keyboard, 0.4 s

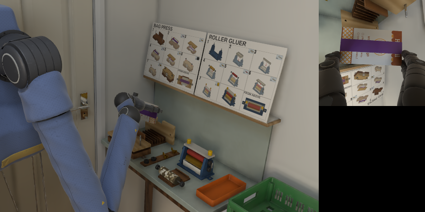R -60 570 1533, 26 38 89, -93 -15 33, 152, tips 0 -97 174, 15 91 177, -15 94 176. Base. Camera 837, 2 35 94, 100 -5 0

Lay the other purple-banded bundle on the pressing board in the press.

> a6 f10 s10 k8 q1 j5
